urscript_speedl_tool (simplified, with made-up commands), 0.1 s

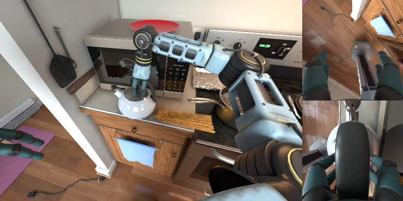R -48 355 437, -14 99 2, 16 0 99, 51, tips 18 -34 131, 19 33 131, -19 36 131, -19 -33 131. L -321 281 96, 0 100 0, 87 0 50, 112, tips 19 66 131, 19 -66 131, -19 -66 131, -19 66 131. Camera 480, 0 70 72, 100 0 0

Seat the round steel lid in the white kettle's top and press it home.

right: speedl(in_tool([0.013, -0.001, -0.106, 0.00, 0.00, 0.00]), a=5)
right: rq_move(83)
right: set_thumb([0.000, 0.000, 0.000])
right: set_index([0.000, 0.000, 0.000])
right: set_middle([0.000, 0.000, 0.000])
right: set_ring([0.000, 0.000, 0.000])
left: speedl(in_tool([0.000, 0.000, 0.000, 0.00, 0.00, 0.00]), a=5)
left: rq_move(0)
left: set_thumb([0.000, 0.000, 0.000])
left: set_index([0.000, 0.000, 0.000])
left: set_middle([0.000, 0.000, 0.000])
left: set_ring([0.000, 0.000, 0.000])
